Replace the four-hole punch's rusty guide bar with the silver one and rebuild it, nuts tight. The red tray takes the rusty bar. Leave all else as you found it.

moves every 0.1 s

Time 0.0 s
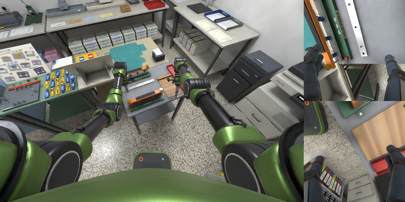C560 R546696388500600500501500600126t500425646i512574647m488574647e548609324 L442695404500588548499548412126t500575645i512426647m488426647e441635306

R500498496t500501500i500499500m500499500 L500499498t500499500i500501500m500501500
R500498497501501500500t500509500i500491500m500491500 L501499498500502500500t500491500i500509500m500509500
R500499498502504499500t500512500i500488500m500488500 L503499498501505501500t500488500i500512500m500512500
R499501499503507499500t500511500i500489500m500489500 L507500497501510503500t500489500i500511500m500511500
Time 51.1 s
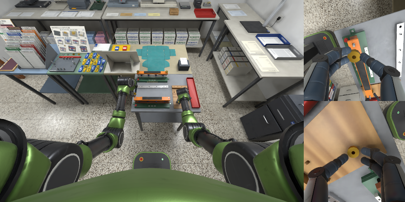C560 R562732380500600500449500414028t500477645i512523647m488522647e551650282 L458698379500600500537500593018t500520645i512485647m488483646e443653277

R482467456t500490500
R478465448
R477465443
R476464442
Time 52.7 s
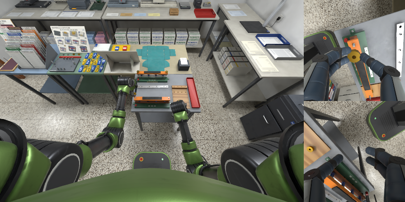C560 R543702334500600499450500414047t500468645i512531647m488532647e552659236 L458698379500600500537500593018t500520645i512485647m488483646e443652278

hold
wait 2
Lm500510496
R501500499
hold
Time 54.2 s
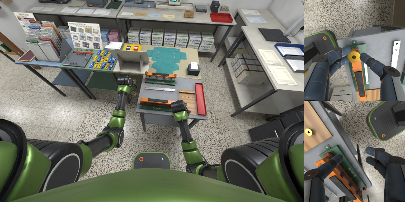C560 R543702335500600500450500414047t500468645i512531647m488532647e553659240 L458698380500600500537500593018t500520645i512485646m488483646e444652279

B530479574
B531479576
B530480574
B529480570
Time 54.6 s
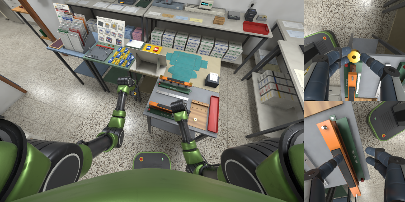C560 R543702335500600499450499414047t500468645i512531647m488532647e551659236 L458698380500600500537500593018t500520645i512485646m488483646e443652278

B526482563
B521485554
B516489541
B510492527
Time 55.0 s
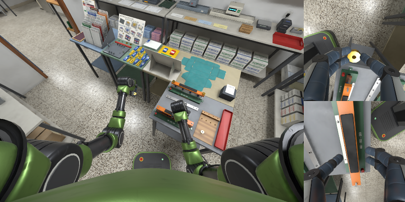C560 R543702334500600499450499414047t500468645i512531647m488532647e551659235 L458698379500600500537500593018t500520645i512485646m488483646e443652276

B505496512
hold
hold
hold
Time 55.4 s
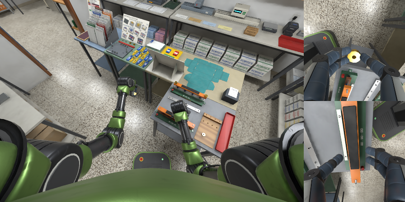C560 R543702334500600499450500414047t500468645i512531647m488532647e552659236 L458698379500600500537500593018t500520645i512485646m488483646e443653277

hold
hold
R503508499
R505517497500501500500
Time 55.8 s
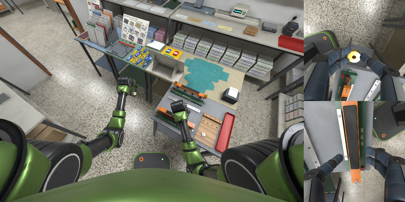C560 R543702335500600499450500414047t500468645i512531647m488532647e552659236 L458698380500600500537500593018t500520645i512485646m488483646e443652278

R506529496
R506535496
R504535497500501500500
R503528498
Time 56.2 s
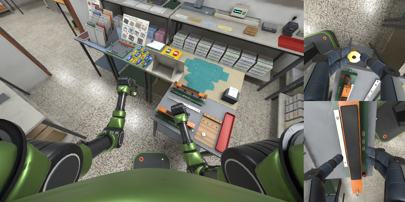C560 R545713334500600499449499414047t500468645i512531647m488532647e552659234 L458698380500600500537500593018t500520645i512485646m488483646e443652278

R501518499
hold
hold
hold
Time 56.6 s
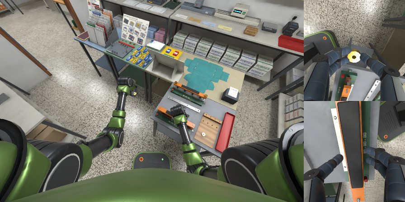C560 R545717334500600499448499414047t500468645i512531647m488532647e552659234 L458698380500600500537500593018t500520645i512485646m488483646e443652278

hold
hold
Rt500505500i500494500m500495500
hold
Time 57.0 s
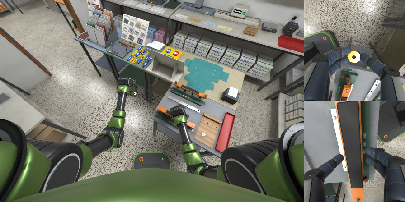C560 R545717334500600499448499414043t500469645i512529647m488530647e552659234 L458698380500600500537500593018t500520645i512485646m488483646e443652278

Rm500495500
Rt500505500i500494500m500495500
Rt500505500i500494500m500495500
Ri500494500m500495500
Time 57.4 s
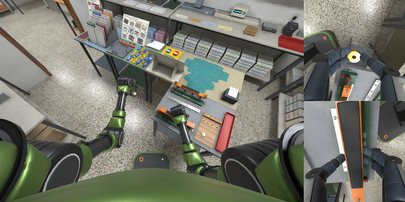C560 R545717334500600499448499414033t500474646i512524647m488524647e552659234 L458698380500600500537500593018t500520645i512485646m488483646e443652278

Rt500499500i500499499m500495500
Rt500506498i500494498m500496499
Rt500518494i500486495m500488496
Rt500529488i500478492m500481493
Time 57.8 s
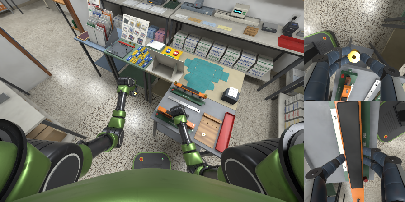C560 R545717334500600499448499414031t500475645i512523647m488523647e552659234 L458698380500600500537500593018t500520645i512485646m488483646e443652278

R500494499t500530487i500476491m500478492
R500486499m500478491
R500475499
R500466500i500475490
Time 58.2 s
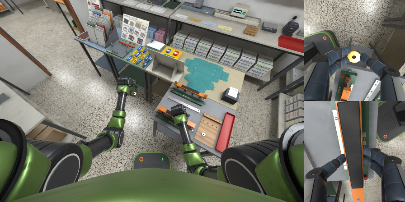C560 R545714334500600499448499415030t500476644i512523647m488523647e552659234 L458698379500600500537500593018t500520645i512485646m488483646e443652277

R504468507
R512477519
R520493533
R527510544
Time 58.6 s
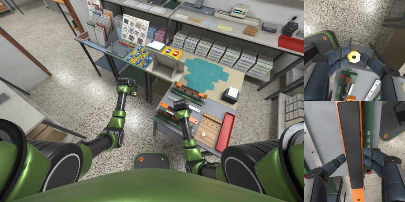C560 R548707339500600499448499414030t500476645i512523647m488523646e551659239 L458698380500600500537500593018t500520645i512485646m488483646e443652278

R530524550
R531533550
R525541541
R517551527
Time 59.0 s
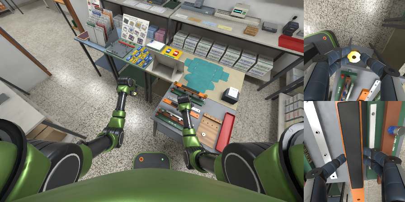C560 R558719355500600498448498414030t500476645i512523647m488523646e550658253 L458698379500600500537500593018t500520645i512485646m488483646e443652277

R509556513
R504554504
R501544500
R500532499 Lt500489496i500507498
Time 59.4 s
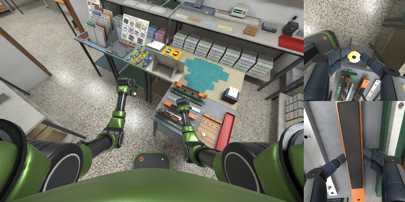C560 R560735358500600498448499414030t500476644i512523647m488523646e550657260 L458698379500600500537500593018t500520645i512485646m488483646e443653277

R499520499
hold
hold
hold
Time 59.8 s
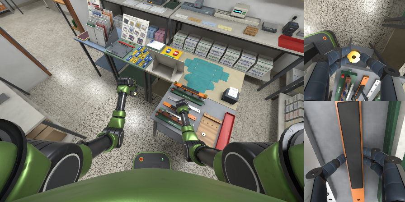C560 R560740358500600499448499414029t500476645i512522646m488522646e551657261 L458698379500600500537500593018t500519645i512485647m488483646e443652277

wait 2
R499501499t500515495i500487496m500488496
R499500499t500500501i500499500m500499500
R499499499t500498500i500501500m500501500
R500497498t500498500i500503500m500503500
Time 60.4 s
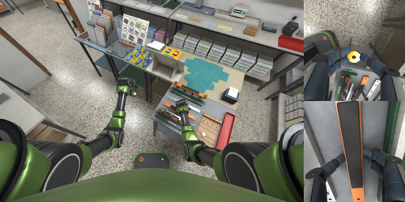C560 R560739358500600499448499414033t500473645i512524647m488524647e551657261 L458698379500600500537500593018t500519645i512485647m488483646e443652278

R500489498t500497500i500504500m500504500
R501479495i500503500m500503500
R504468485
R507461473i500502500m500502500
